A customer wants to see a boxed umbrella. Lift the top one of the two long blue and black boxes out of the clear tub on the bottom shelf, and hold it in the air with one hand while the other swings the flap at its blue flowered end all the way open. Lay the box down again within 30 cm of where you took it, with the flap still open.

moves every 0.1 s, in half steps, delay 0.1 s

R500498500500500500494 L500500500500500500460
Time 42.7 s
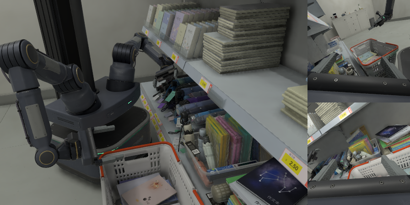C527 R461633436592510538531543415110e394554439 L508628557489507401410542513110e473602677

R516504504497500503500 L485496501496498499460e487502502
R540514508493500508484 L461490503488496498460e466502505
R564524512489498513500 L446472508482492502500e443488509
R584532514484498515479 L442448513478486507460e419474511
R598538517481500517500 L448428513483482506474e405460504
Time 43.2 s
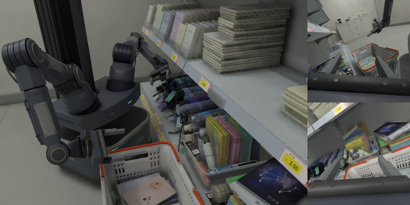C527 R472637438591519538529539413087e398553439 L499624558494498400410542505076e466601679

R598538517481500518489 L460418511489484500500e403454499
R600540517480500520500 L474414508497488490500e418442491
R599538515480500520490 L490418503507494481500e445432488
R599538515480500520500 L498422499513496475500
R600540517479500522493 L501422496514496473500
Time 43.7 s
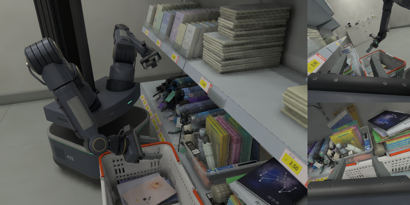C527 R499648443585541534524527407064e414555439 L492603560504495400413549494057e443586678

R598542517477500523500 L503422497515496471500
R594542515474500525496 L503424497515498471500
R592540516473500526500 L501426496514500473500
R589540518473500528496 L498430493514500473500
R583540517473498528500 L491444488517504472500
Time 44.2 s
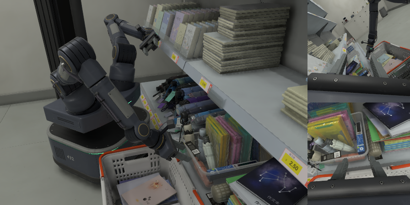C527 R525659448573565523520511403049e436557445 L492584559507509401428570501057e433570671

R577540515473498526496 L483458481518512473500
R572536513473500526500 L477474477518516475500
R572534513473500526500 L472488473519520477500e535474498
R565528513477500523500 L469494469519522477500
R552524510481500518500 L469496469518522479500
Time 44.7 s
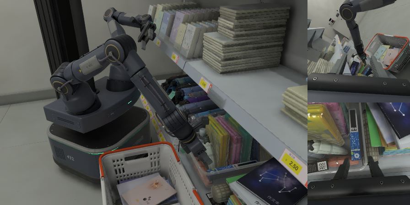C527 R546670452554584505521492403045e467561472 L487576553499526404447582523057e434561667

R533514508487500512500 L469498469520522480500
R514506503494500506497 L470500470520522480500
R501500498497500501497 L472500473518520481500
R496498499500500500497 L476498478514516484500
R498498499501500498497 L486498486510510489500
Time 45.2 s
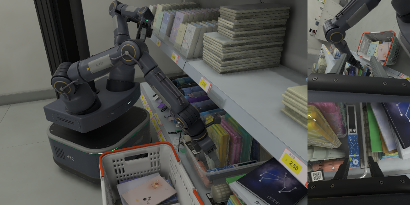C527 R551672453547588498523486404043e477568487 L480576545487545411470583546057e444550663

hold
hold
hold
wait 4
L496498501
R498496499
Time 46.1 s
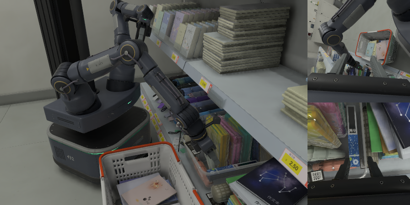C527 R551673453547588498523486404042e476568487 L479576544486548413474583550057e446547661

hold
hold
R501502503
R508516507
R514532514
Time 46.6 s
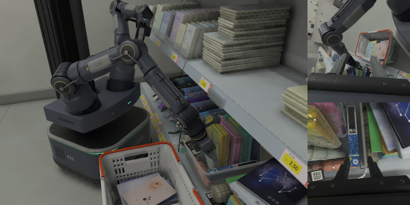C527 R551672453547588498523486404042e476568487 L478576544486548413474583550057e445547661

R520546520
R523550523
R522546521
R518538515
R512528509
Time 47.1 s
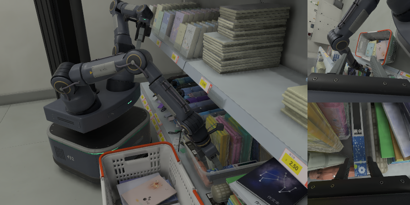C527 R557684458547588499523486404042e481579489 L479576544486548413474583550057e445547661

R507520505
R502510505
R497504509
R495502515
R494502517
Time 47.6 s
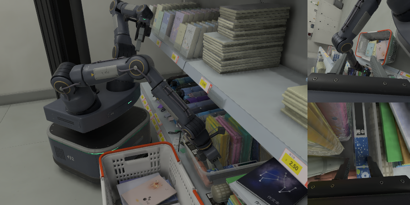C527 R559689460548588498522486404042e482583490 L478576544486548413474583550057e445547661

R495502513
R498500512501500503505
R504492508497500501500
R513486505496500499500
R522486493492500497500
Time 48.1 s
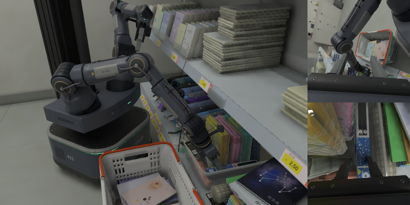C527 R559688463547588497522485404042e482582493 L479576544486548413474583550057e445547661

R528494489490498498500
R527498491492500497500
R519502494494500498500
R510500497
hold
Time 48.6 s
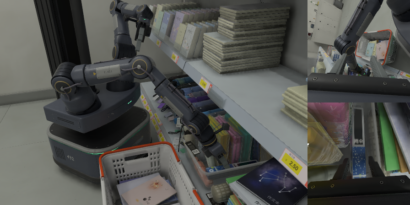C527 R565687461549587491522478405047e484587496 L479576544486548413474583550057e445547661

hold
R500498500
R501500498
R501506498
R503514499500502500497
R504518499502504501500
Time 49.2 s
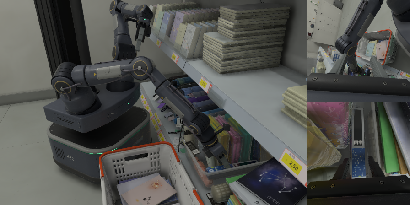C527 R565688460549587491522478405047e484588496 L479576544486548413474583550057e445547661

R506518500506504500500
R506512500508504501497
R506512502508506501497
R504510501508504501500
R503508499506504500500
